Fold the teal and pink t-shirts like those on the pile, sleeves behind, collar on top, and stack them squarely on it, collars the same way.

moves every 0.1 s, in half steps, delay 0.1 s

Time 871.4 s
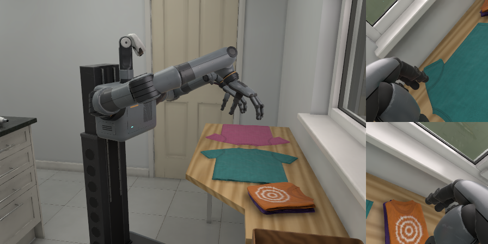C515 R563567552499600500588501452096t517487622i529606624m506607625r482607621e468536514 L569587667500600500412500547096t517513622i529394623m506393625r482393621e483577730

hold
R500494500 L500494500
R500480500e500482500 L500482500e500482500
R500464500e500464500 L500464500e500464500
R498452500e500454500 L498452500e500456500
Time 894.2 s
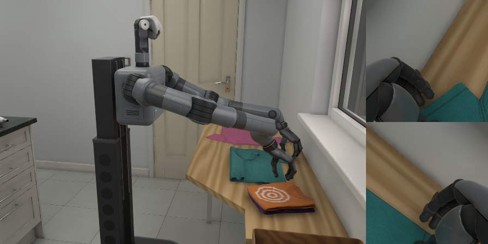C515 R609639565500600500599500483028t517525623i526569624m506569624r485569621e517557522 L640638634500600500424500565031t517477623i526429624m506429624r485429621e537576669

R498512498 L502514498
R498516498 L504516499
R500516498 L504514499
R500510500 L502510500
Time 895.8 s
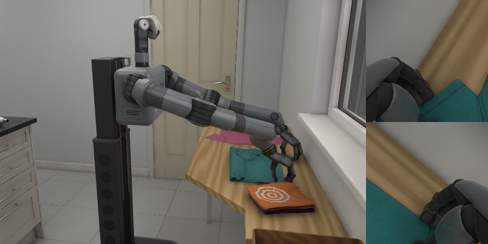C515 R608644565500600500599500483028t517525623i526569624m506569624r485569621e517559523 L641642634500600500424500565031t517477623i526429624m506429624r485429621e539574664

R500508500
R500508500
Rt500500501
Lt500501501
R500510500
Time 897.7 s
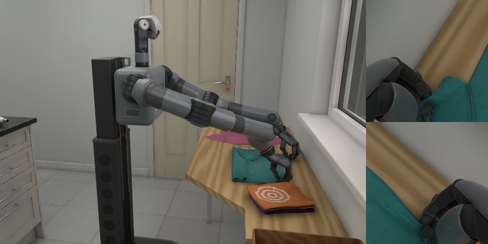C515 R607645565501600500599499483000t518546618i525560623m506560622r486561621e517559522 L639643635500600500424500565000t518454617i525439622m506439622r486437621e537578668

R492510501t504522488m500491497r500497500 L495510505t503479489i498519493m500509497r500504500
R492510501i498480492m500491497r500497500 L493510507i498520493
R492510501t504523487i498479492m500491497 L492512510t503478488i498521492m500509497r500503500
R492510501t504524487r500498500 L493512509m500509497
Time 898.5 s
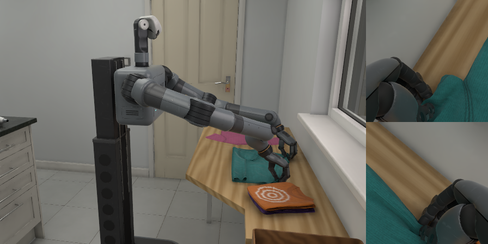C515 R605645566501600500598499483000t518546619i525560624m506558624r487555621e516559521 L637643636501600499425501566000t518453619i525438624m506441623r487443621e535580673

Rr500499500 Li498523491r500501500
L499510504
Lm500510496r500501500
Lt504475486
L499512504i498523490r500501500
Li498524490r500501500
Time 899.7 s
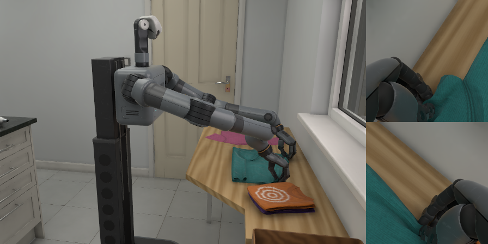C515 R604645566501600500598499483000t518546619i525560624m506558624r487554621e516558521 L637643637500600499424501565000t518453620i525439625m506442624r487446621e534581675

R494496501500500498500 L490484502500494498500i498525489
R494492501 L490480502500494498500
R496490499500500498500 L486478500500494498500
R496490501499500496500 L484478503498492498500
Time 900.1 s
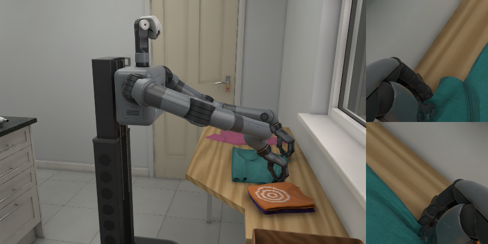C515 R603644566502600500598498483000t518546619i525560624m506558624r487554621e516558520 L634640637501600499421501562000t518453620i525439625m506442624r487446621e531584680

R494490501499500496500 L482478503498490498500
R494488501497500496500 L480476503498490498500
R494488501499500494500 L478476504498488498500
R492490501499500494500 L478476504497486496500
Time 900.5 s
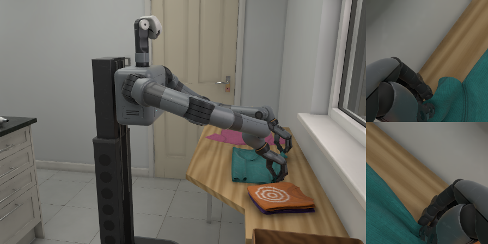C515 R602642566504600499598496483000t518546619i525560624m506558624r487554621e515556518 L631635637503600498417504556000t518453620i525439625m506442624r487446621e527587686

R490490502499500494500 L476474504497486494500
R490488504499500494500 L472472505497484494500
R488490502499500492500 L469470507497480494500
R489490504498498490500 L465470508497478494500
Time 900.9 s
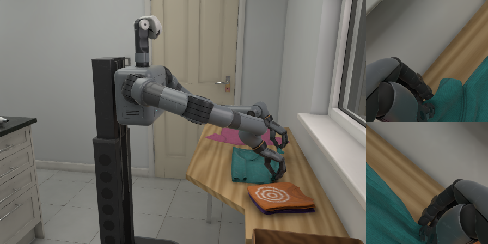C515 R601639566509600498598491483000t518546619i525560624m506558624r487554621e514554516 L626629638507600497412508546000t518453620i525439625m506442624r487446621e521591691

R487490504496498489500 L463470506497476492500
R486490502496500489500 L463470506496476490500
R486492502498500486500 L460476505496476489500
R486494502498500486500 L460484505496474489500
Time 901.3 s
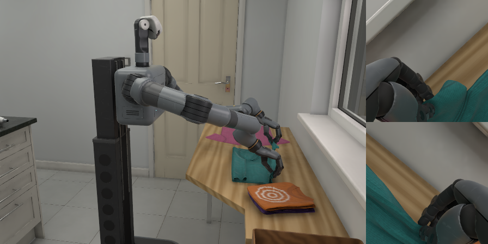C515 R598637567517598496597482484000t518546619i525560624m506558624r487554621e512554513 L618622640515599496406515529000t518453620i525439625m506442624r487446621e512596695

R486498502498500486500 L461494507498474488500
R486500502498500486500 L461504507498476488500e456526504
R487504504498500486500e502496502 L461512507498478488500
R487504504498500486500e514476512 L461518507500476486500
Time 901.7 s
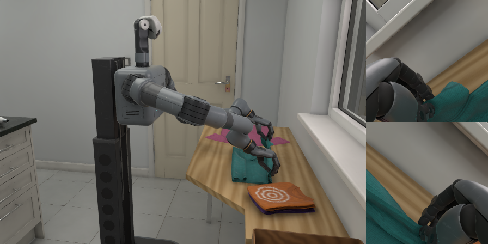C515 R596636567528596495595472484000t518546619i525560624m506558624r487554621e510555511 L609621641525597497404525510000t518453620i525439625m506442624r487446621e502603696

R483508517498500488500m500489495e534448535 L461522507502476486500
R484508513498500488500e556412567 L461526507502478487500
R489504498496500489500e556402588 L465526508500482488500m500511495
R492502491496502490500i498477490r500499500e541424584 L469524507500484490500
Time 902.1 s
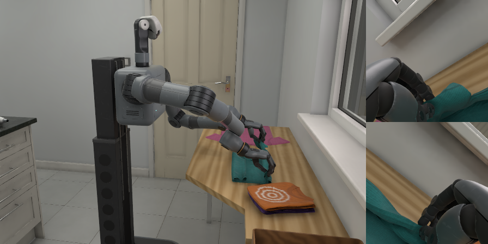C515 R593638570538593494591462485000t518546619i525560624m506558624r487554621e517543519 L601625642535594503407535494000t518453620i525439625m506442624r487446621e491609694

R491504493499502492500e529456572 L472522503503486491500
R489504496499502492500e517472554 L474520500503488491500
R489504498497502494500t504527485e514484548 L476520502501488494500
R492506501497500494500m500489495e511490541 L478518504501490494500
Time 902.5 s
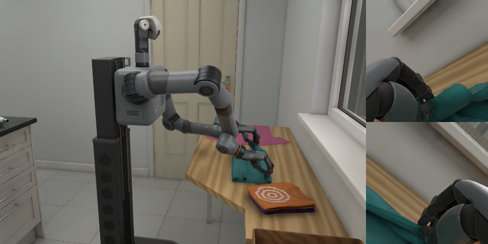C515 R591638568544589493588455485000t518546620i525559624m506558624r487553621e523532534 L595630643542591508411542484000t518453620i525439625m506442624r487446621e483612692

R492506503499500494500e510498537 L481518505501490496500
R492506503499500494500t505527484i498476489m500488494e507500531 L482516503501492496500r500501500
R494506501r500499500e507502527 L482516501501494496500
R494506501499500496500e503500518 L484516503501494496500
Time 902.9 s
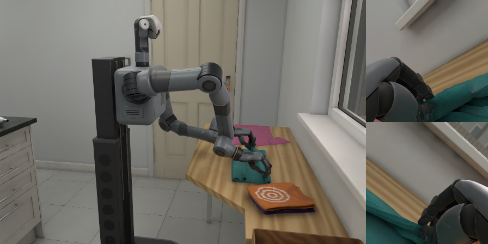C515 R590639568549587492586451485000t518547620i525560625m506558624r487553621e525530542 L591633644545589512414546478000t517453620i525439625m506442624r487446621e479613691

R494504501e502502514 L487512504501494496500
R494506503498500498500e502502514 L489514504502496498500
R496502503e502500514 L492510501502496498500
R496504501500500498500e502502510 L492510501
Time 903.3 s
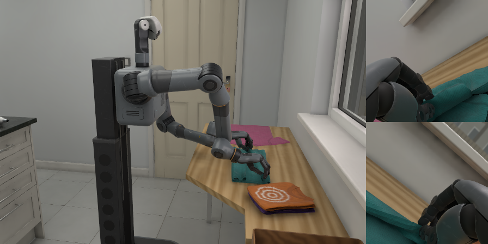C515 R589640569550586491585449486000t518547620i525560625m506558624r487552621e526531546 L588636645547587514416549475000t517453620i525439625m506442624r487447621e476614690

Re501502506 L494508501
hold
hold
hold
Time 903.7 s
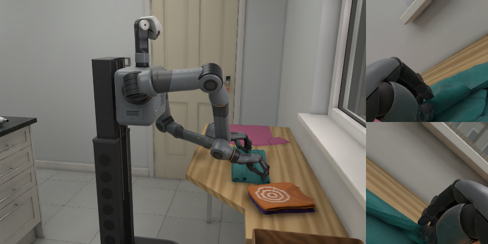C515 R588640569551586491584448486000t518547620i525560625m506558624r487552621e526531547 L587638645547587515417549475000t517453620i525439625m506442624r487447621e475614690

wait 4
R500500498 L500500498
Rt504526485i498476490 Li498524490
R498500498t502516492i499483493m500492496r500502500 L498498498498500502500t503485493i499518494m500507497r500498500
R498500500503502504500t500497501i500495498m500499499r499507500 Lt500504501i500506498m500500499r499493500
R498498500503502506500t499486503i500501499m500504500r499508499 L498500500499500504500t499514504i500500499m500497501r499491500
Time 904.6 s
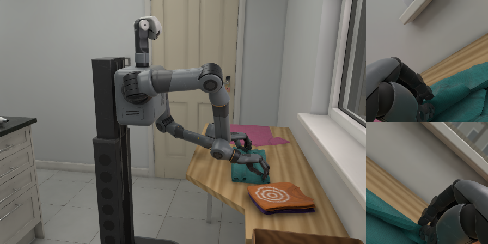C515 R588641569551586491584448486000t518546620i525560625m506558624r487552621e526531547 L586638645546587515417549474000t517453620i525439625m506442624r487447621e475614690

R498498500501500506500t499485504i500501500r499507500 L496500501497500507500t499515504i500499499m500496500
R496498501501500506500t499482503i501506500m500507500r499507500 L494498499497500507500t500518503i501495500m500494500r499494500
R494498501501500508500t500492501i500504500m500504500 L493498497499500506500t500508501i500496501m500496500r500497500
R494498501502500510500t500495500i500505500m500504500r500505500 L493498497499500506500t500505500i500495500m500496500r500496500
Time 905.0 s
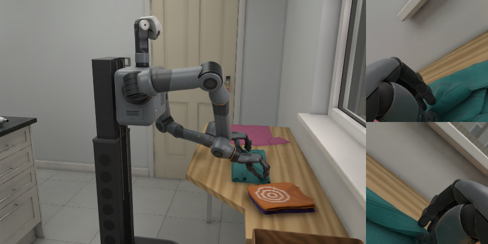C515 R587640569547588492586452484013t517532624i525561624m506562624r486561621e526529546 L585638645543589513415545473012t517468624i525439624m506438624r486438621e474614690

R492498501502500510500 L491498497497500507500i500497500m500497500r500497500
R488498502502500510500t500498500i500504501m500503501r500504500 L486498498497502509500t500502500i500497500m500497500r500497500
R482498503502500512500t500497500i500504500m500503500r500504500 L481496497498502511500t500503500i500497500m500497500r500497500
R478498504502500514500m500503500 L479496496496502511500t500502500
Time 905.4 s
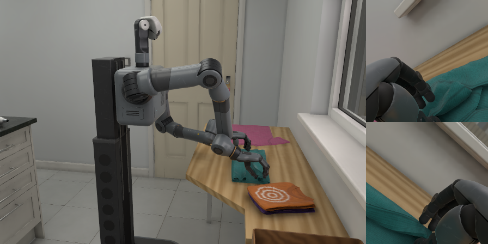C515 R585640569541591493590459484022t517528624i525566625m506566624r486566621e525526546 L583638644538592511412540473022t517473624i525434624m506434624r486434621e474615689

R478496504502500514500 L477496496496504513500t500502500i500497500m500498500r500497500
R476496504502500514500 L477496496498504513500
R477494506502500514500t500499500 L479496498498504513500t500502500i500498500m500498500r500498500
R478488504502500514500 L480490499496504513500
